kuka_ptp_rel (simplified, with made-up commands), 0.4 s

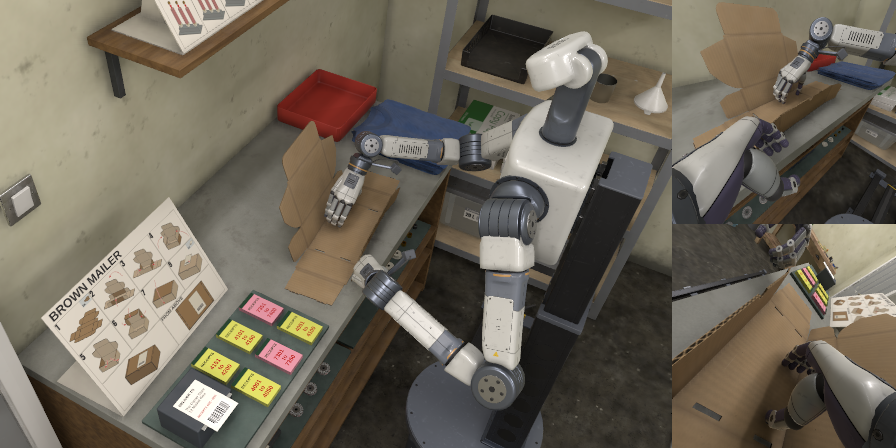R joints 36 17 -41 80 64 -73 -67, 550 -26 17, 18 4 -98, -11 99 2, 71, tips 13 4 124, 20 88 125, 4 91 125, -13 93 121, -27 91 108. L joints -24 30 6 127 69 -62 -1, 337 169 62, -15 -58 -80, -93 35 -8, 45, tips 15 -18 124, 21 -77 125, 4 -77 125, -12 -78 122, -27 -80 109. Torso joints 791. Base. Camera -47 1267 1346, 31 -65 -69, -88 -48 5

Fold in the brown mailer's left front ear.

R: GRIP(73.3)
L: PTP_REL {A1 -8.49, A2 -10.98, A3 4.69, A4 0.23, A5 -3.13, A6 9.06, A7 9.43}
L: GRIP(37.5)
L: SET_thumb({thumb_x -0.2, thumb_y -5.1, thumb_z -0.3})
L: SET_index({index_x 0.0, index_y 1.6, index_z 0.0})
L: SET_middle({middle_x -0.1, middle_y 1.4, middle_z 0.0})
